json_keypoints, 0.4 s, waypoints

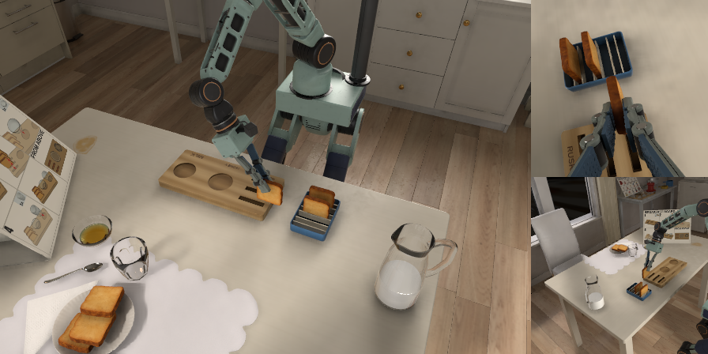R 539 54 873, 1 54 -84, 100 -1 1, 12. Base. Camera 1265 389 1646, -66 -30 -68, -41 91 -1
{"arm": {"points": [537.7, -10.8, 973.9, 523.0, 54.5, 873.0, 554.9, 54.1, 873.2]}, "base": [0.0, 0.0, 0.000]}

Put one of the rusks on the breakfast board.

{"arm": {"points": [534.6, -69.6, 958.8, 520.6, -4.6, 857.8, 550.2, -4.8, 857.9]}, "base": [0.1, 0.2, 0.000]}
